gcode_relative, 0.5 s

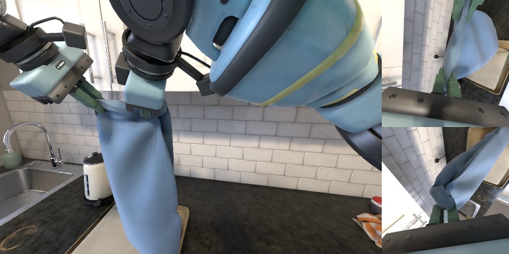R 446 94 1417, 72 32 -61, -66 5 -75, 9. L 477 210 1420, 66 -27 -70, -68 18 -71, 7. Base. Head 0 15. Camera 150 1 1456, 97 0 -26, 0 -100 0

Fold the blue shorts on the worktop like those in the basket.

T1 G91 G1 X0.0 Y0.0 Z0.0 A0.0 B0.0 C0.0 S4.8
T2 G91 G1 X0.0 Y0.0 Z0.0 A0.0 B0.0 C0.0 S4.0
M100 (base) -2.7 47.0 3.0
